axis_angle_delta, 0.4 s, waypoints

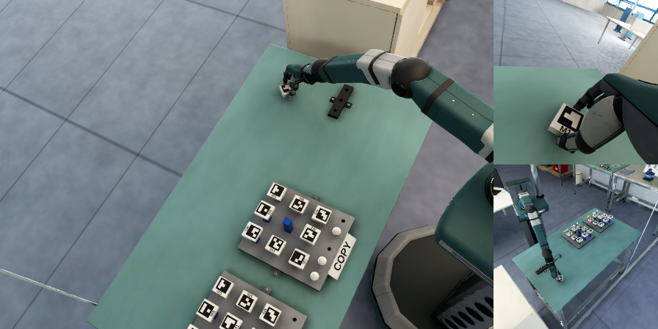R 829 14 35, 16 32 -93, 89 -45 1, 26, tips 15 18 124, 15 74 126, 6 44 63. Base. Camera 101 644 1322, 42 -22 -88, -68 -72 -15

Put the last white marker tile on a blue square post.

position: -0.1 0.1 0.2; rotation: -0.51 0.37 0.77 1.1; gripper: 1.2; thumb: 0.0 0.9 -0.1; index: 0.1 -0.9 -0.1; middle: 0.0 0.0 0.0
base: 0.0 0.0 0.0
